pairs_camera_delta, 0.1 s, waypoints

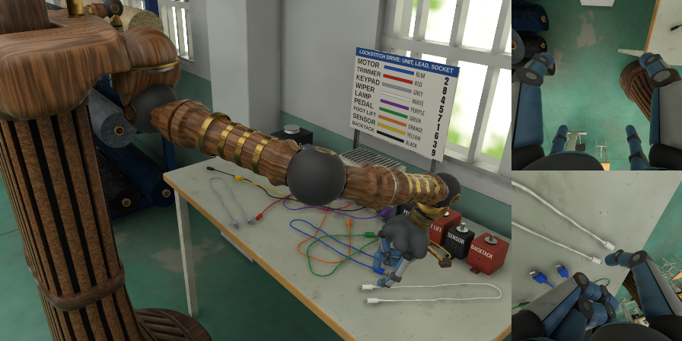R 333 272 1161, -40 80 44, -91 -39 -11, 0, tips 0 33 126, 35 0 179, 0 -29 68, -35 0 179. L -572 -405 1879, 2 89 45, 99 4 -13, 195, tips 0 110 179, 110 0 179, 0 -110 179, -110 0 179. Base. Camera 1640, -2 -89 -45

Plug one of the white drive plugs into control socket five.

R: position x=+0 y=+20 z=+16 rotation rx=-0.1 ry=-4.4 rz=-2.2 thumb thumb_x=+0 thumb_y=+1 thumb_z=-3 index index_x=-1 index_y=+0 index_z=-1 middle middle_x=+1 middle_y=+5 middle_z=-14 ring ring_x=+2 ring_y=+0 ring_z=-2 | L: position x=+0 y=+0 z=+0 rotation rx=-0.2 ry=+0.2 rz=+0.1 | base forward=+0 left=+0 turn_left=+0.1
